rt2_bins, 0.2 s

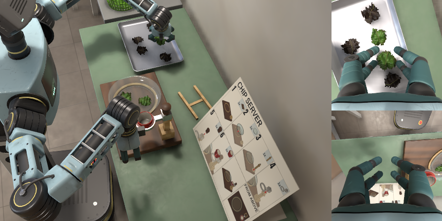R 362 -300 200, 0 1 -100, -12 99 1, 18, tips 19 -17 131, 19 17 131, -19 17 131, -19 -17 131. L 544 352 62, 7 47 -88, 99 -14 0, 29, tips 19 22 130, 19 -23 130, -19 -30 131, -19 30 131. Base. Camera 394 -864 1200, 8 58 -81, 99 -13 1

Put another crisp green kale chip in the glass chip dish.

0 128 128 128 128 128 128 213 128 128 128 128 128 128 128 128 128 128 128 128 127 126 132 128 128 128 189 128 128 128 128 128 128 128 128 128 128 128 128 128 128 128
